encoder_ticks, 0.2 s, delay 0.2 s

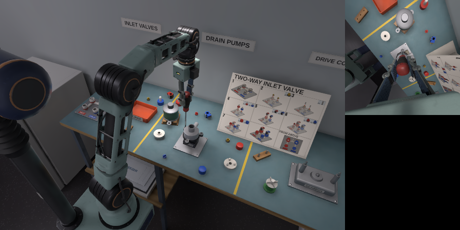R joints 14 13 9 84 -2 83 102, 492 -56 247, 0 0 -100, 96 -29 0, 31. Torso joints 297. Base. Camera -224 -368 868, 65 35 -68, 45 -89 -2
2209,2195,2149,3005,2026,2993,3204,31,297,0,0,2048

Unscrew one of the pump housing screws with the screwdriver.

2148,2197,2072,2998,2043,2996,3775,0,297,0,0,2048
